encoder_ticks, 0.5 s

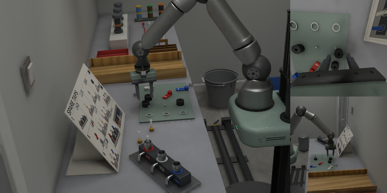R joints 28 29 17 109 -12 44 -101, 509 -115 864, 0 1 -100, 99 13 0, 50. Torso joints 457. Base. Camera 488 1516 1710, 1 -89 -46, -100 3 -8
2366,2377,2247,3291,1917,2548,895,50,457,0,0,2048

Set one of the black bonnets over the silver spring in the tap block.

2364,2386,2242,3294,1908,2532,897,50,457,0,0,2048
